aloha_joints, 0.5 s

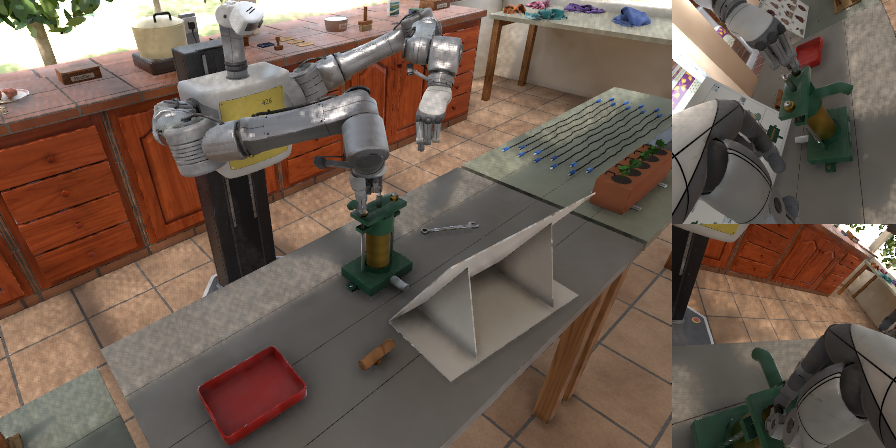R joints 97 39 -68 66 135 -95 -77, 658 -63 224, 0 2 -100, -65 76 1, 0, tips 17 39 134, 17 63 136, 7 48 67, -11 46 60. L joints 104 79 -83 113 118 -54 -7, 603 202 264, 0 0 -100, -49 87 0, 14, tips 16 -30 122, 18 -72 124, 7 -47 80, -11 -44 71. Torso joints 595. Base. Camera 1269 -652 765, -63 53 -57, 65 76 -3
[1.819, 1.375, -1.450, 1.975, 2.064, -0.938, -0.122, 0.13, 0.016, -0.030, 0.122, 0.018, -0.072, 0.124, 0.007, -0.047, 0.080, -0.011, -0.044, 0.071, 1.685, 0.688, -1.180, 1.157, 2.358, -1.655, -1.343, 0.00, 0.017, 0.039, 0.134, 0.017, 0.063, 0.136, 0.007, 0.048, 0.067, -0.011, 0.046, 0.060, 0.595, 0.000, 0.000, 0.000]

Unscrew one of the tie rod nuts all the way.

[1.817, 1.376, -1.451, 1.976, 2.064, -0.936, -0.124, 0.13, 0.016, -0.030, 0.122, 0.017, -0.072, 0.124, 0.007, -0.047, 0.079, -0.011, -0.044, 0.071, 1.697, 0.635, -1.179, 1.083, 2.352, -1.753, -1.436, 0.00, 0.018, 0.049, 0.131, 0.019, 0.052, 0.132, 0.007, 0.048, 0.068, -0.011, 0.046, 0.060, 0.596, 0.000, 0.000, 0.000]
